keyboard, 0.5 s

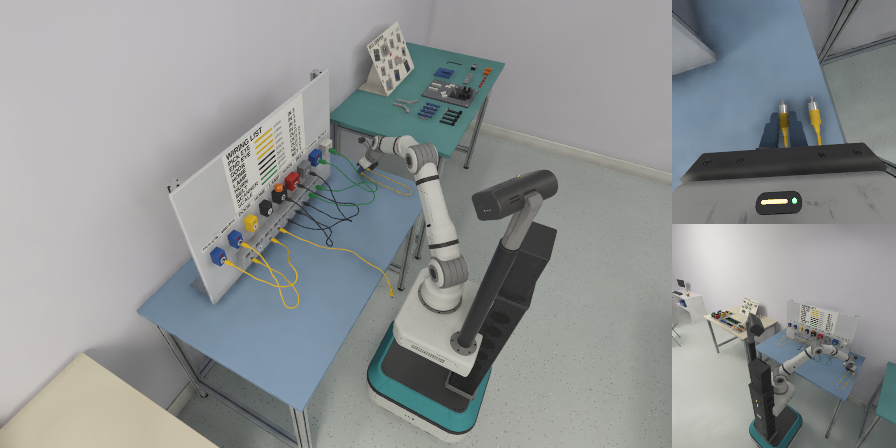R 119 1231 1535, -35 89 30, 66 0 75, 13. Base. Camera 1254, 0 72 69, 100 0 0

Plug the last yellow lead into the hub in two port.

> d37 r99 s25 k3 e3 l3 x13
